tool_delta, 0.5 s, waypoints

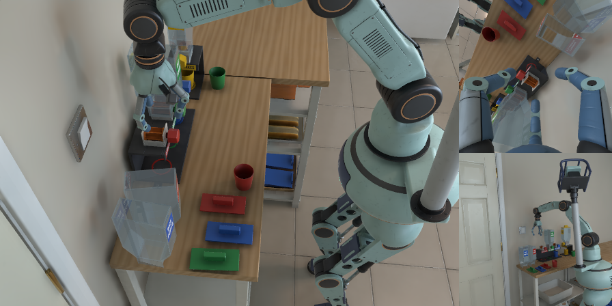R -168 727 731, -2 100 0, -100 -2 -3, 73, tips 0 -44 147, 39 22 146, -39 22 146. Base. Camera 1878, -1 76 64, 100 1 0

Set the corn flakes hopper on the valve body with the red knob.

R590498594501500493501t500500500i500500500m500500500 B500500500
